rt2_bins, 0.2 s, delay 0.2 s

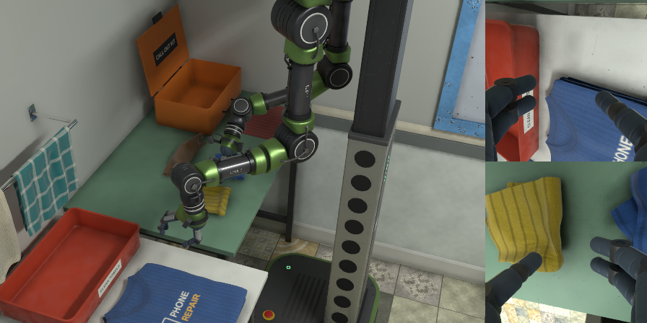R 348 86 62, 5 30 -95, 1 -95 -30, 48, tips 0 -33 145, 12 32 147, -12 32 147. L 351 471 121, 50 0 -87, -87 0 -50, 59, tips 0 39 146, 12 -37 146, -12 -38 146. Base. Camera -278 1647 1401, 27 -75 -60, -94 -34 1

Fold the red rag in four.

0 128 121 135 120 127 129 137 128 127 128 128 129 128 128 129 128 128 128 128 128 128 128 134 128 128 128 128 128 128 128 128 128 128 128 128
